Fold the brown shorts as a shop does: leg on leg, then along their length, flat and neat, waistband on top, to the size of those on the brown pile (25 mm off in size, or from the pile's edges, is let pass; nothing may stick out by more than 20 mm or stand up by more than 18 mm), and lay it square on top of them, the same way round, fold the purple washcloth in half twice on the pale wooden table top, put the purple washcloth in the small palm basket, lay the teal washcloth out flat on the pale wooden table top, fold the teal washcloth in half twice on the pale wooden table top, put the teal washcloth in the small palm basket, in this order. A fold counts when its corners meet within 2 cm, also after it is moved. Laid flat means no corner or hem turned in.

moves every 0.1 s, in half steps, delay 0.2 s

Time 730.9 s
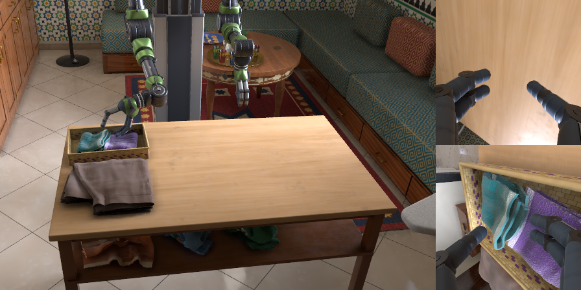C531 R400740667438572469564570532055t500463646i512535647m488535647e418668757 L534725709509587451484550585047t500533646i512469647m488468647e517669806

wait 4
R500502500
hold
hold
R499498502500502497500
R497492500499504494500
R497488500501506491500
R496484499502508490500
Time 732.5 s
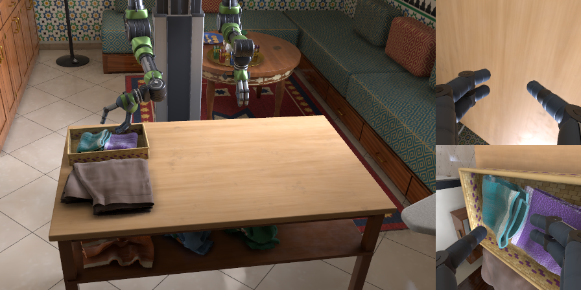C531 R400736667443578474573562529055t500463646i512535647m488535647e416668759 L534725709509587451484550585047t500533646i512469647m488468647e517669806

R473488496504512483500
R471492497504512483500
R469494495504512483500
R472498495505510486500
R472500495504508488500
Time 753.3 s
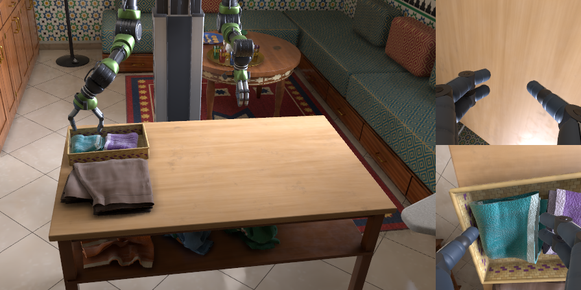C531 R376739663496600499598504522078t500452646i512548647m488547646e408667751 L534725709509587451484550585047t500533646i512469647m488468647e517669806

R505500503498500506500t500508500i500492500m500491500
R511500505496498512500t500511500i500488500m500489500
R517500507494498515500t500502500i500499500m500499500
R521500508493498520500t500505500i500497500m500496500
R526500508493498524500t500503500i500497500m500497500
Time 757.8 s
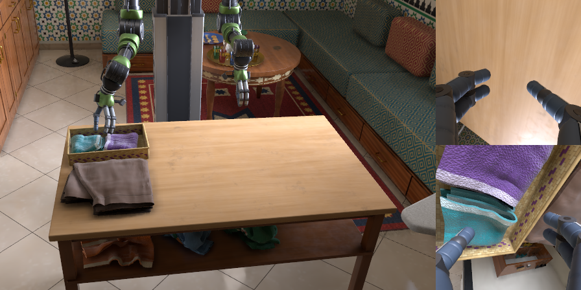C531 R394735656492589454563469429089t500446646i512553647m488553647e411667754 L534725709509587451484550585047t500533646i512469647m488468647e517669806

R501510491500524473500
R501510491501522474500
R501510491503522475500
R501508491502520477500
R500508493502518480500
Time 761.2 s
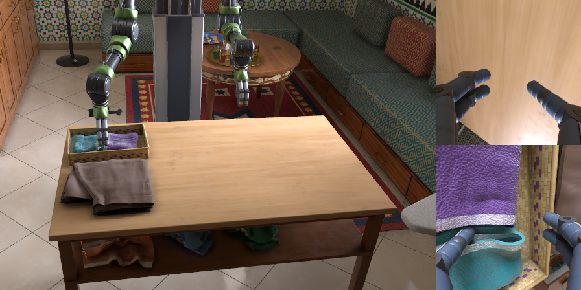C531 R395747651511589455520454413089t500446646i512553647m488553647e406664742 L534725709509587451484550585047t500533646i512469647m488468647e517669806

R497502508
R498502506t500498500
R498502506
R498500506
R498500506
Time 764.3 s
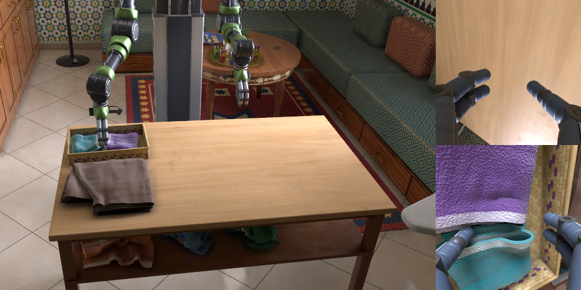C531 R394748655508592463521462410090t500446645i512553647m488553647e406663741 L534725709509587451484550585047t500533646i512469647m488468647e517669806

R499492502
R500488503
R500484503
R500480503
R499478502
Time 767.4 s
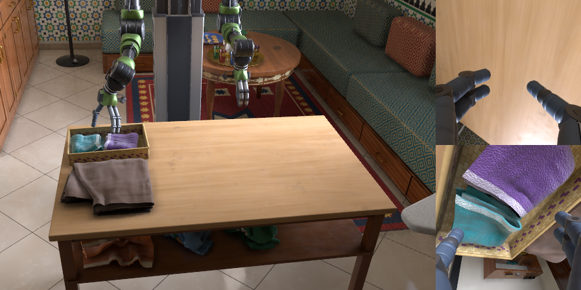C531 R395735661489593464579486440118t500432645i512567647m488567647e412668755 L534725709509587451484550585047t500533646i512469647m488468647e517669806

R503506510522470518500
R503506510523470516500
R501508508524470514500
R501508508524472512500
R501508508525474510500
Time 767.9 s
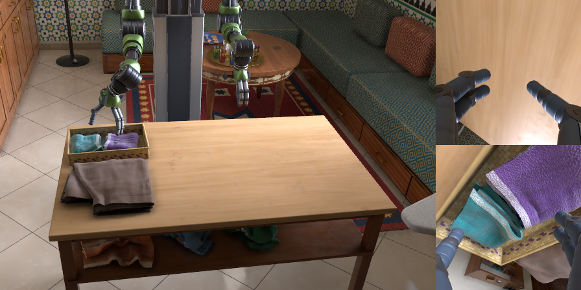C531 R395737663482595476591507460118t500432645i512567647m488567647e413667754 L534725709509587451484550585047t500533646i512469647m488468647e517669806

R501508508526476508500
R501508508524476507500
R503508507523478506500
R501510508521478505500
R501510506519482504500
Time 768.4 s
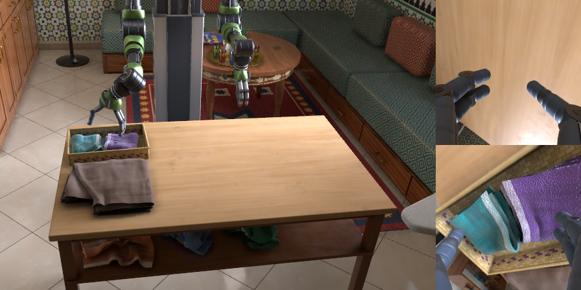C531 R395738665478597491596520483118t500432645i512567647m488567647e414666750 L534725709509587451484550585047t500533646i512469647m488468647e517669806

R499514504513488502500
R500520503
R499524502
R499526502
R499524502
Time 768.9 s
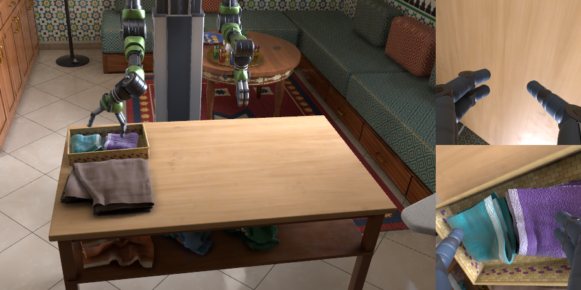C531 R396741666476597500597524498118t500432645i512567647m488567647e415665747 L534725709509587451484550585047t500533646i512469647m488468647e517669806

R500522503
R500518500
R500514500
hold
R500506503
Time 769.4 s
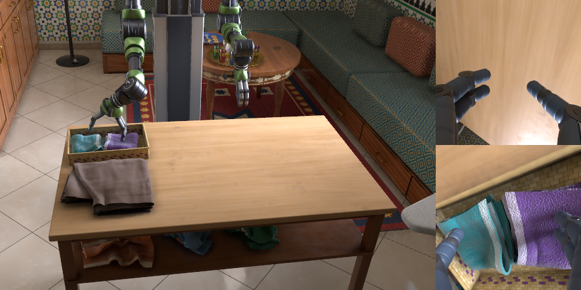C531 R395745666476597500597524497118t500432645i512567647m488567647e415665745 L534725709509587451484550585047t500533646i512469647m488468647e517669806

hold
hold
R500502500
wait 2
R502502501499498502500
R503502500
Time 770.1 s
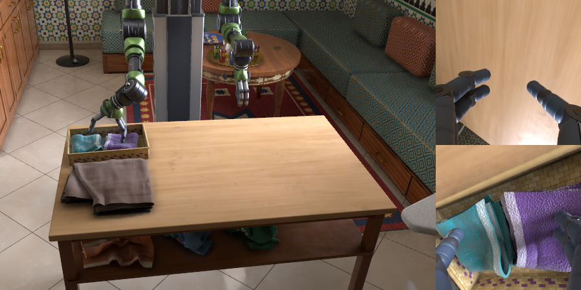C531 R396747666476597500597524498118t500432645i512567647m488567647e415665744 L534725709509587451484550585047t500533646i512469647m488468647e517669806

R505502496500496500500
R506502495500494500500
R507502493500492500500
R506502495500492500500
R509502494500492500500m500501499
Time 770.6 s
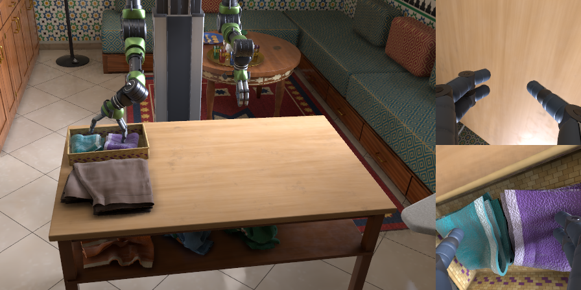C531 R396747665476597499597524500118t500432645i512567647m488567647e415665744 L534725709509587451484550585047t500533646i512469647m488468647e517669806

R509502494500492500500i500501499
R510502492500492500500
R510502492500492500500
R510502492500492500500
R510502492500492500500
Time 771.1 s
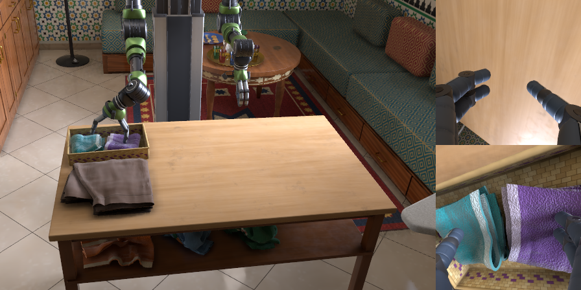C531 R398747664476597498597524506118t500432645i512567646m488567646e416665744 L534725709509587451484550585047t500533646i512469647m488468647e517669806

R509502491500492500500m500501500
R509502491500492500500
R507502493499492502500i500500501
R509500494497492500500
R509500494498492499500
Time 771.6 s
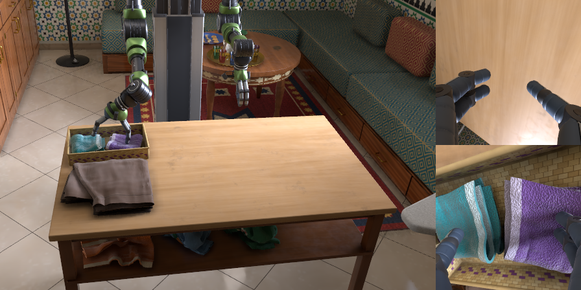C531 R400747662476597497596524512119t500432645i512567646m488567646e416664744 L534725709509587451484550585047t500533646i512469647m488468647e517669806

R509502494500494500500
R506502495500494500500
R505502496m500500501
Ri500499500
hold
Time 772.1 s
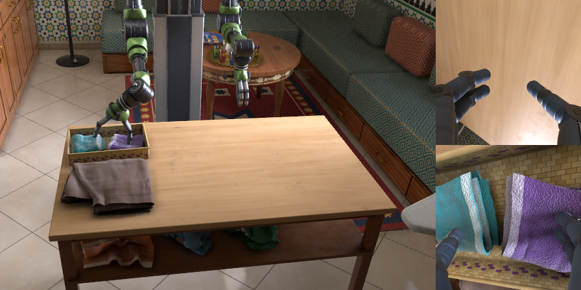C531 R402747660476597495595524518119t500432645i512567647m488567646e417664744 L534725709509587451484550585047t500533646i512469647m488468647e517669806

hold
R499500502
R499498502
R499496502m500501499
R500492500
R500488500m500500499
R500482503
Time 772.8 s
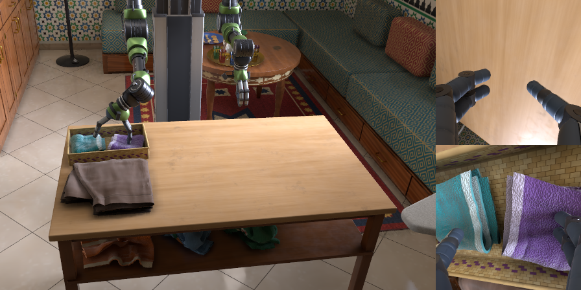C531 R402746660476597495595524518118t500432645i512567647m488567647e417664744 L534725709509587451484550585047t500533646i512469647m488468647e517669806

R500476503
R500472503
R500470500
R500470500
R499480502
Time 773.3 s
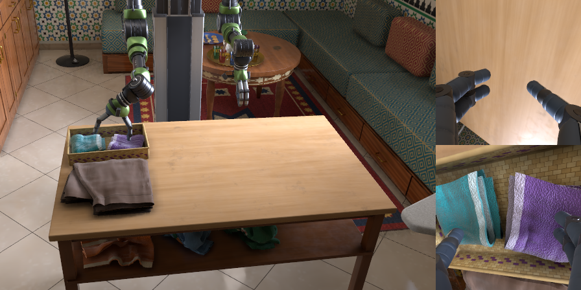C531 R402742660476597495595524518118t500432645i512567647m488567646e416665746 L534725709509587451484550585047t500533646i512469647m488468647e517669806

hold
hold
hold
R500498503499498504500t500505500i500496500m500495500
R499496504497498508500t500513500i500489500m500487500
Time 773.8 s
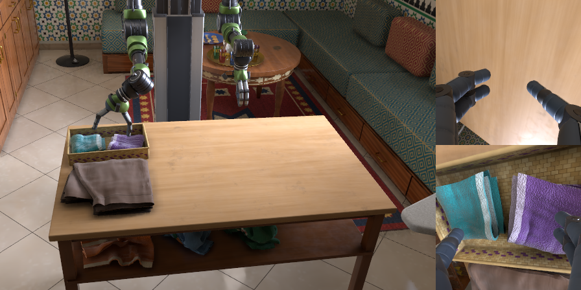C531 R402737660476597495595524518118t500432645i512567647m488567646e416665747 L534725709509587451484550585047t500533646i512469647m488468647e517669806

R500494507496498512500i500489500
R499492509495498514500t500512500i500489500m500488500
R498492510494496515500t500505500i500489500m500494500
R496494512493496517500t500505500i500496500m500494500
R494498515493496517500t500505500i500496500m500496500
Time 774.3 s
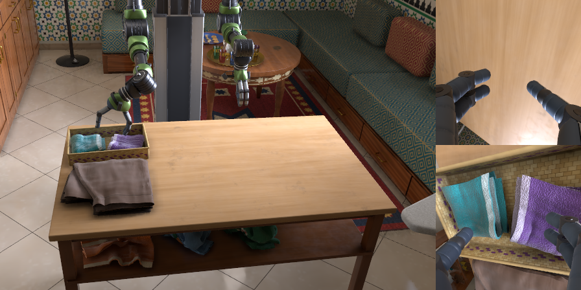C531 R402736661470595493593531519094t500444645i512556647m488554646e416666749 L534725709509587451484550585047t500533646i512469647m488468647e517669806

R494500515495496518500t500503500i500499500
R492500514495498518500t500507500i500495500m500494500
R492502514493498520500t500502500i500499500m500498500
R492504514493496517500t500507500i500495500m500495500
R492506514494496515500t500498500i500500499m500502500
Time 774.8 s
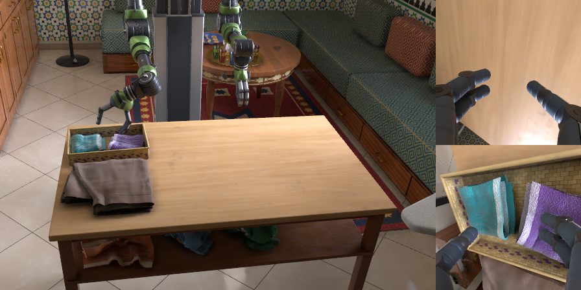C531 R400735663457589487587545520078t500452645i512548647m488547646e417667753 L534725709509587451484550585047t500533646i512469647m488468647e517669806

R492506511495498514500t500498500m500502500
R493506510495498511500i500502500
hold
hold
hold
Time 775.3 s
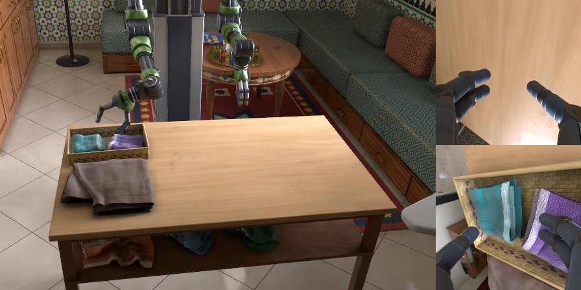C531 R399735666448584482581555519078t500452645i512547646m488547646e417667755 L534725709509587451484550585047t500533646i512469647m488468647e517669806

R494502501502500497500t500504500i500496500m500495500
R487504501504500491500t500505500i500494500
R482506502505502486500t500505500i500495500m500495500
R477506501505502482500t500505500i500495500m500495500
R473506500508502479500t500505500i500495500m500495500
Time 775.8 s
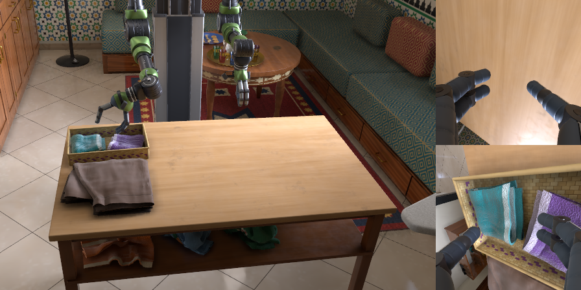C531 R397736666450585483583553520072t500455645i512544647m488544646e416667756 L534725709509587451484550585047t500533646i512469647m488468647e517669806

R468506500507502476500t500501500i500499500m500499500
R467506499508502474500t500506500i500495500m500495500
R467506499508502471500t500502500i500498500m500498500
R467506499508502471500t500507500i500494500m500494500
R467508501508502474500t500499500i500499500m500500501
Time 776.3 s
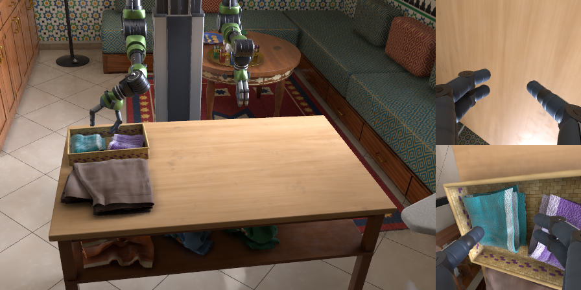C531 R391737666466593489591536521061t500461645i512539647m488539646e414668757 L534725709509587451484550585047t500533646i512469647m488468647e517669806

R470506501509502477500m500501500
R473506500507502480500m500502500
R477504498505500482500i500501500
R483504500503500485500
R489502502
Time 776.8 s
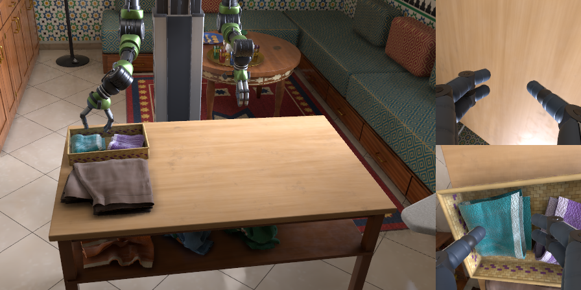C531 R385739666484599496596516522059t500461645i512537647m488538647e411668756 L534725709509587451484550585047t500533646i512469647m488468647e517669806

hold
R499502502
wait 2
R502500501
R505500503500500503500
R507498505498500506500
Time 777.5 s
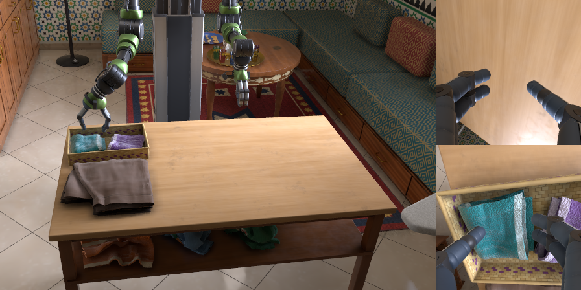C531 R383739665490599497597511522060t500461645i512537647m488538647e410668755 L534725709509587451484550585047t500533646i512469647m488468647e517669806

R508498506499500509500
R508500506498500510500
R508502506498500510500
R510506507496500512500
R511510505496498512500
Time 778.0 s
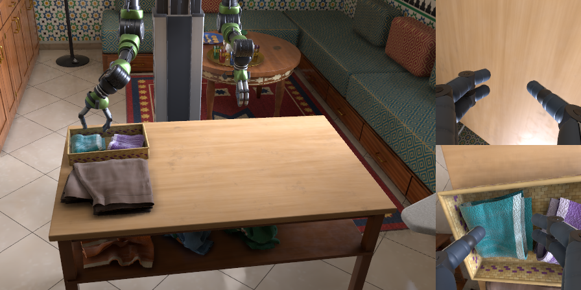C531 R384738666486599496596515522060t500461645i512537647m488538647e411668756 L534725709509587451484550585047t500533646i512469647m488468647e517669806

R509514504497498515500
R509518504497498515500
R508524503497500515500
R507526505496500512500
R505530503496500512500
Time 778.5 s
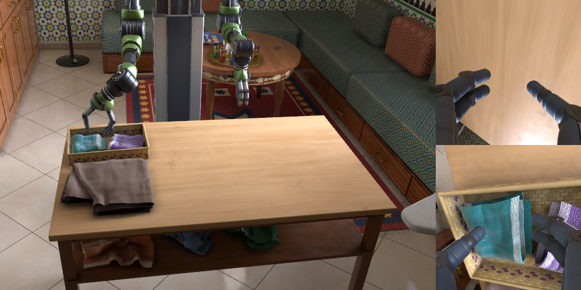C531 R386741667475597494594526522060t500461645i512537647m488538647e412668757 L534725709509587451484550585047t500533646i512469647m488468647e517669806

R505532503498498510500
R503532502498498510500
R503530502499500509500
R502526501497500508500
R502520501
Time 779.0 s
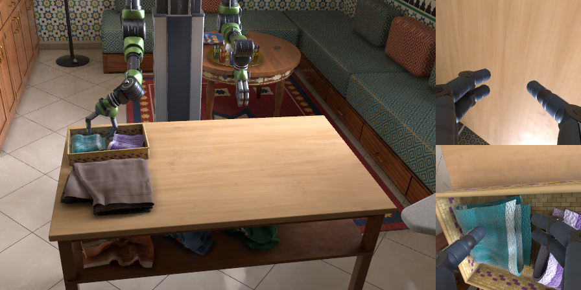C531 R387746667466594492591535522060t500461645i512537647m488538647e413667754 L534725709509587451484550585047t500533646i512469647m488468647e517669806

R500514503498500503500
hold
hold
R499502502
hold
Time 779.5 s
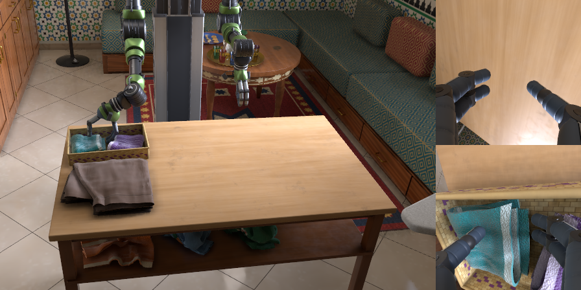C531 R387751667462592490589539521060t500461645i512537647m488538647e414667752 L534725709509587451484550585047t500533646i512469647m488468647e517669806

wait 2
R497502500
R494502501
R494502501
R494502501
R496502502
R494502501
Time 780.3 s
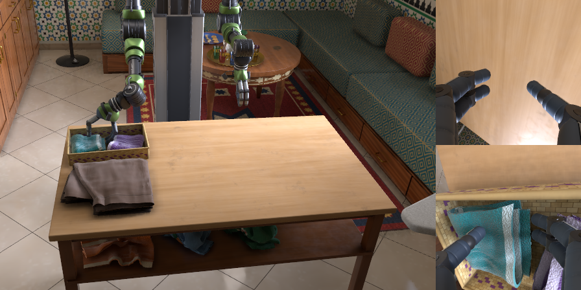C531 R387751667462592490589539521060t500461645i512537647m488538647e414667752 L534725709509587451484550585047t500533646i512469647m488468647e517669806

R494502501
hold
R496502502
hold
hold
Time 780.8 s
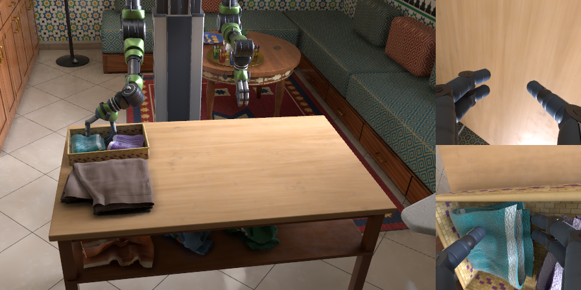C531 R385751667462592490589539521060t500461645i512537647m488538647e413667752 L534725709509587451484550585047t500533646i512469647m488468647e517669806

hold
R499502502500498500500
R499500502500496500500
R497500500500494500500
R497500500500492500500
R497502500500490500500
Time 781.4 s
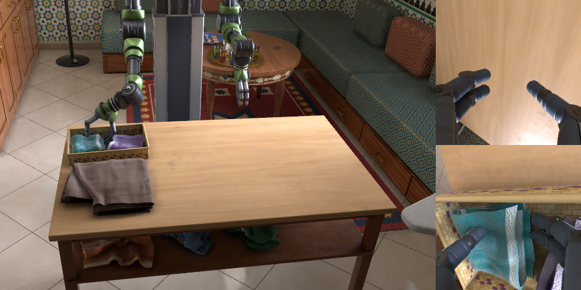C531 R385751667462592490589539522060t500461645i512537647m488538647e413667753 L534725709509587451484550585047t500533646i512469647m488468647e517669806

R497502500500490500500
R497502500500490500500
R497502500500490500500
R497502500
R498502499500494500500
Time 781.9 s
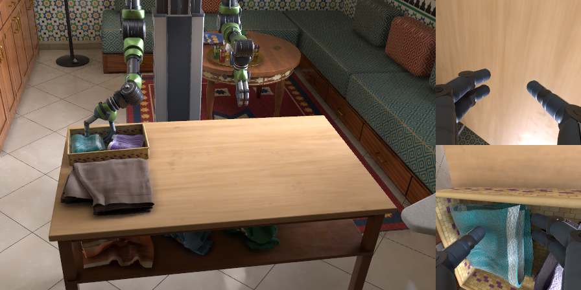C531 R384751667463592487587539529060t500461645i512537647m488538647e413668755 L534725709509587451484550585047t500533646i512469647m488468647e517669806

hold
hold
hold
R503502502498502503500t500508500i500492500m500492500
R507502505497502505500t500512500i500488500m500488500
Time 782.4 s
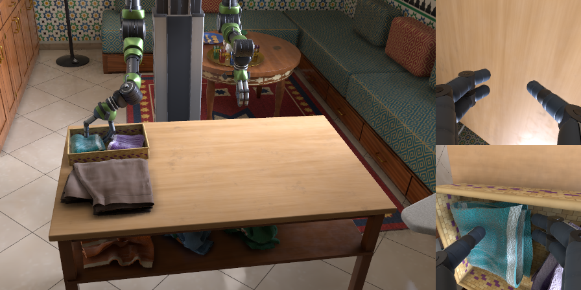C531 R384751667464592486586539532060t500461645i512538647m488538647e412668757 L534725709509587451484550585047t500533646i512469647m488468647e517669806

R508502506496502509500t500512500i500488500m500488500
R508502506496502509500t500502500i500498500m500498500
R509502504496502509500t500507499i500495499m500495499
R509502504496502509500t500502500i500499500m500499500
R509504504498502510500t500507498i500494499m500494499
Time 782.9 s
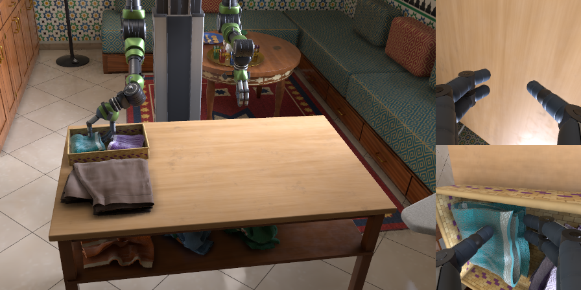C531 R385751668459590484584544530040t500471646i512528647m488528647e413668756 L534725709509587451484550585047t500533646i512469647m488468647e517669806

R508504506496502509500t500501500i500498500m500498500
R507506505498502506500t500504499i500497499m500497499
R505506503t500498501i500501500m500501500
R503504502500502500500i500500501m500500501
R502504501501502496500t500498501i500501501
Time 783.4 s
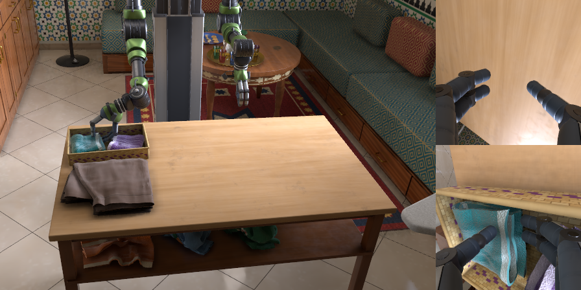C531 R387751668452586483582550528030t500477645i512523646m488524646e414667755 L534725709509587451484550585047t500533646i512469647m488468647e517669806

R500504500502500490500
R497504500505500486500
R496504499506500485500
R496504499507500483500
R496504499504500483500
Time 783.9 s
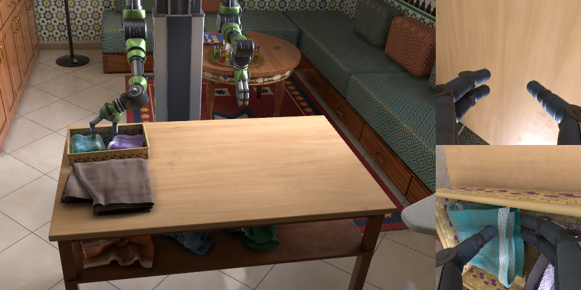C531 R387752668457589485584546528032t500475646i512524647m488524647e414667755 L534725709509587451484550585047t500533646i512469647m488468647e517669806

R497502500503500485500
R497502500502500490500
R499502502503500492500
hold
hold
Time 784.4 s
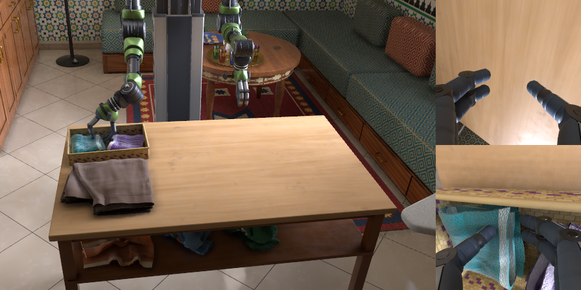C531 R387752668468594489589534530032t500475646i512524647m488524647e413668756 L534725709509587451484550585047t500533646i512469647m488468647e517669806

hold
R500502500498500503500
R502502501498500506500
R502500501498500510500
R503500502495500514500
R502500504493500517500
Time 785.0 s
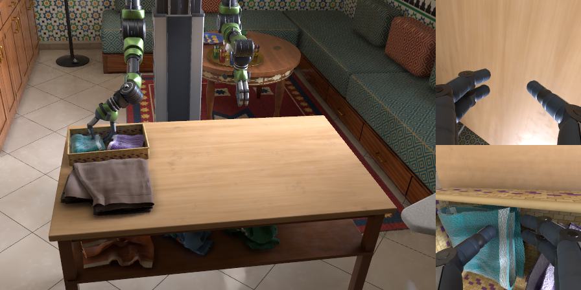C531 R387752668468594489589534530032t500475646i512524647m488524647e413668756 L534725709509587451484550585047t500533646i512469647m488468647e517669806

R505500503494500515500
R505500503496500512500
R507500500
R509502501
R509500501
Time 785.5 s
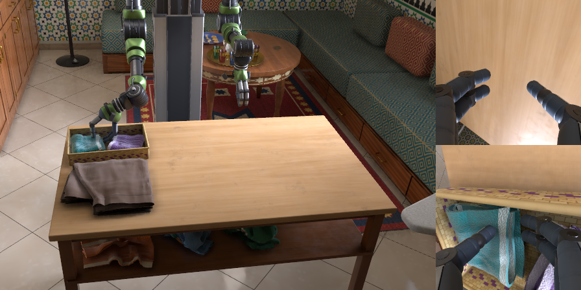C531 R387752668457589485585545528032t500475646i512524647m488524647e414667755 L534725709509587451484550585047t500533646i512469647m488468647e517669806

R509498501
R510496500
R508490499
R506482499
R503474500
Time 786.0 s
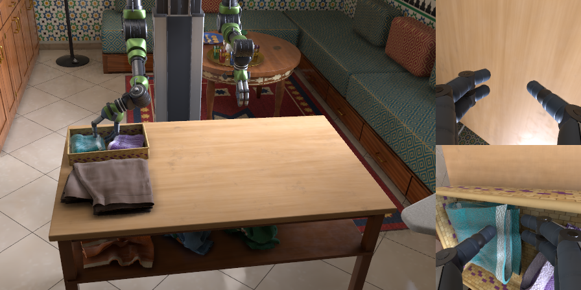C531 R389751668457589485584546528032t500475646i512524647m488524647e414667755 L534725709509587451484550585047t500533646i512469647m488468647e517669806

R500468500
R501464498
R502464497
R506474499498502503500
R507484500494504508500
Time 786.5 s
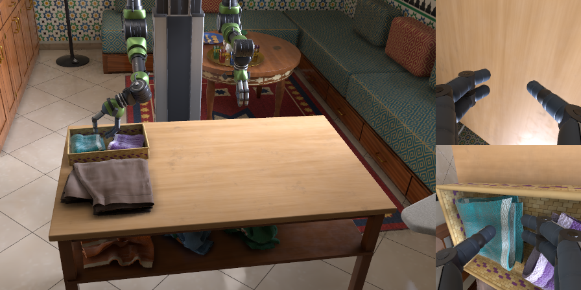C531 R390745668457589485584546528032t500475646i512524647m488524647e414668758 L534725709509587451484550585047t500533646i512469647m488468647e517669806

R510492502492506511500
R512492501490508515500
R512492501491508513500
R510492500492506511500
hold
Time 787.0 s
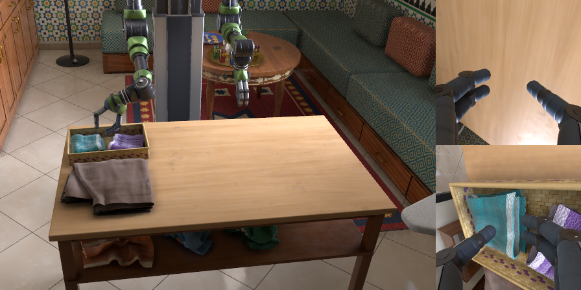C531 R392741668452586483583551525032t500475646i512524647m488524647e415668758 L534725709509587451484550585047t500533646i512469647m488468647e517669806

R502500501498502503500
R500502503499500502500
hold
hold
R496502499501500496500
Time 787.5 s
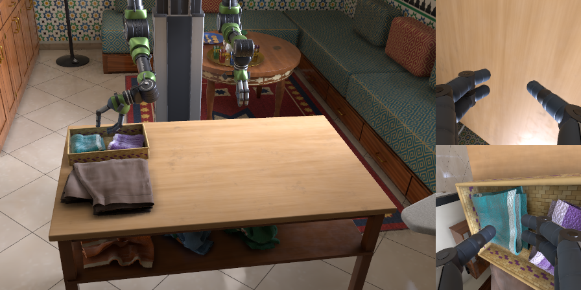C531 R393739667446582481580557519032t500475646i512524647m488524647e416668756 L534725709509587451484550585047t500533646i512469647m488468647e517669806

R491502499502500490500
R487502498505502482500
R481502499508502479500
R478502497507502476500
R476502496508502474500
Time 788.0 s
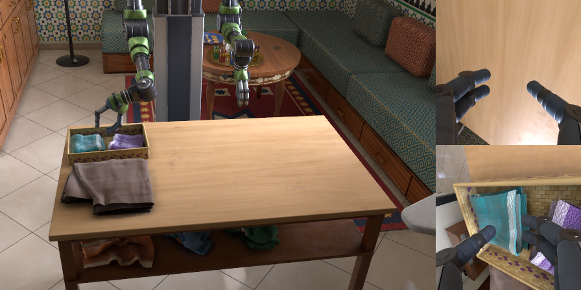C531 R392739667450585483583553520032t500475646i512524647m488524647e415668757 L534725709509587451484550585047t500533646i512469647m488468647e517669806

R476502496510502472500
R476504496509502470500
R473504496509502470500
R473502496509502470500
R476502496508502474500
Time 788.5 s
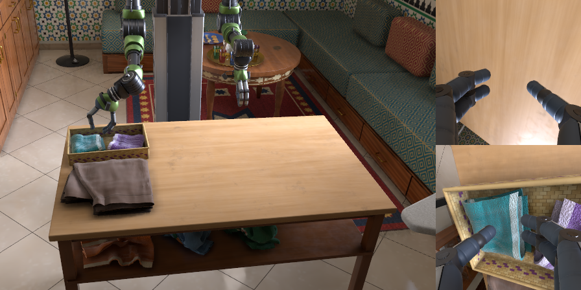C531 R387740666469594490592533522032t500475646i512524647m488524647e412668758 L534725709509587451484550585047t500533646i512469647m488468647e517669806

R480502498507502476500
R484504499507500480500
R486502500504500483500
hold
hold
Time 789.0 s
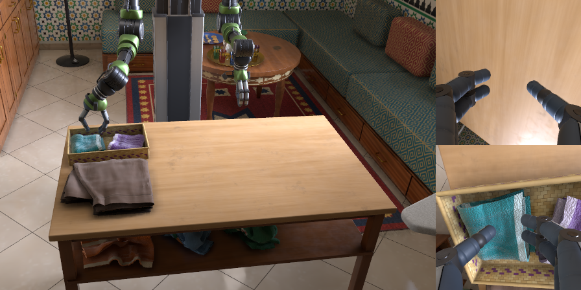C531 R383740665489599497597511522032t500475646i512524647m488524647e410667755 L534725709509587451484550585047t500533646i512469647m488468647e517669806

hold
R508500503
R514498505500502503500
R524496507499504504500
R529494508500504507500
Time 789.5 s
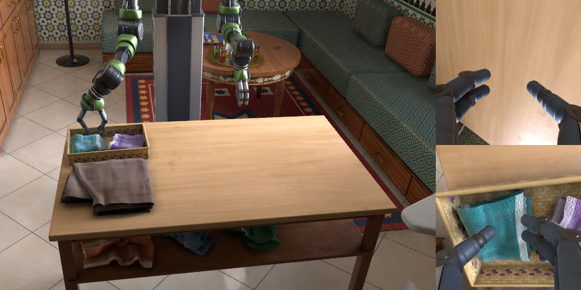C531 R382740665493600497597507522032t500475646i512524647m488524647e409667754 L534725709509587451484550585047t500533646i512469647m488468647e517669806

R535494510500506507500
R536496511500506507500
R538498512500506507500
R538500512499506509500
R538504509498508510500
